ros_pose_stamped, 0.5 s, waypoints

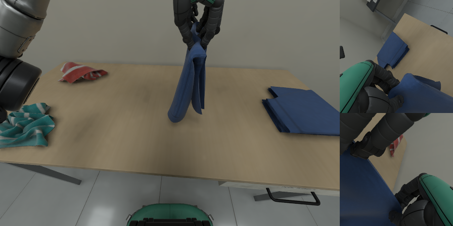R 629 -83 1105, 45 -9 -89, 20 98 0, 3, tips 15 42 123, 20 61 126, 4 59 125, -12 53 122, -28 54 110. L 467 -49 1107, 26 -5 -97, 20 98 0, 0, tips 17 -45 121, 22 -62 126, 3 -59 126, -13 -55 123, -28 -55 109. Base. Head 0 35. Camera 191 2 1195, 66 0 -75, 0 -100 0
right_pose: {position: {x: 0.6291, y: -0.0827, z: 1.1049}, orientation: {x: 0.097, y: 0.967, z: -0.021, w: 0.236}}
right_gripper: {position: 0.0032}
right_thumb: {thumb_x: 0.0147, thumb_y: 0.0415, thumb_z: 0.1226}
right_index: {index_x: 0.0196, index_y: 0.0606, index_z: 0.1256}
right_middle: {middle_x: 0.0043, middle_y: 0.0588, middle_z: 0.1253}
right_ring: {ring_x: -0.0122, ring_y: 0.0533, ring_z: 0.1222}
right_little: {little_x: -0.0276, little_y: 0.0543, little_z: 0.1096}
left_pose: {position: {x: 0.4674, y: -0.0486, z: 1.1066}, orientation: {x: 0.097, y: 0.987, z: -0.015, w: 0.131}}
left_gripper: {position: 0.0000}
left_thumb: {thumb_x: 0.0166, thumb_y: -0.0455, thumb_z: 0.1214}
left_index: {index_x: 0.0219, index_y: -0.0616, index_z: 0.1260}
left_middle: {middle_x: 0.0030, middle_y: -0.0589, middle_z: 0.1258}
left_ring: {ring_x: -0.0131, ring_y: -0.0547, ring_z: 0.1225}
left_little: {little_x: -0.0280, little_y: -0.0548, little_z: 0.1095}
base: {forward: 0.0000, left: 0.0000, turn_left: 0.000}
head: {pan: 0.000, tilt: 0.612}

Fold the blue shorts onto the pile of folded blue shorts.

right_pose: {position: {x: 0.6299, y: -0.0845, z: 1.1053}, orientation: {x: 0.098, y: 0.966, z: -0.022, w: 0.237}}
right_gripper: {position: 0.0000}
right_thumb: {thumb_x: 0.0193, thumb_y: 0.0709, thumb_z: 0.1072}
right_index: {index_x: 0.0197, index_y: 0.0391, index_z: 0.1168}
right_middle: {middle_x: 0.0047, middle_y: 0.0479, middle_z: 0.1204}
right_ring: {ring_x: -0.0120, ring_y: 0.0526, ring_z: 0.1220}
right_little: {little_x: -0.0275, little_y: 0.0542, little_z: 0.1096}
left_pose: {position: {x: 0.4659, y: -0.0498, z: 1.1068}, orientation: {x: 0.096, y: 0.987, z: -0.014, w: 0.130}}
left_thumb: {thumb_x: 0.0198, thumb_y: -0.0713, thumb_z: 0.1072}
left_index: {index_x: 0.0200, index_y: -0.0395, index_z: 0.1169}
left_middle: {middle_x: 0.0047, middle_y: -0.0477, middle_z: 0.1206}
left_ring: {ring_x: -0.0127, ring_y: -0.0526, ring_z: 0.1217}
base: {forward: -0.0076, left: -0.0540, turn_left: 0.023}
